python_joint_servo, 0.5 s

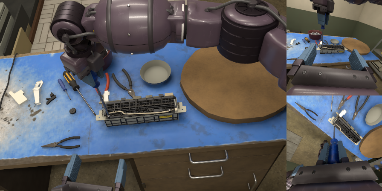R joints 91 32 -65 52 -99 92 31, 788 -111 259, 1 -1 -100, 11 -99 1, 23. L joints 36 39 -36 112 -120 14 -13, 608 37 235, 55 -84 -1, -84 -55 0, 94. Torso joints 215. Camera 329 103 801, 47 -37 -80, -73 -67 -11
right.servo_j([1.595, 0.557, -1.130, 0.904, -1.722, 1.598, 0.548])
right.gripper.move(0.023)
left.servo_j([0.621, 0.684, -0.628, 1.958, -2.086, 0.249, -0.228])
left.gripper.move(0.094)
torso.move(0.215)

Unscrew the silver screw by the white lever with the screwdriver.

right.servo_j([1.596, 0.557, -1.141, 0.889, -1.702, 1.588, -0.555])
right.gripper.move(0.000)
left.servo_j([0.623, 0.683, -0.624, 1.960, -2.088, 0.254, -0.226])
torso.move(0.214)
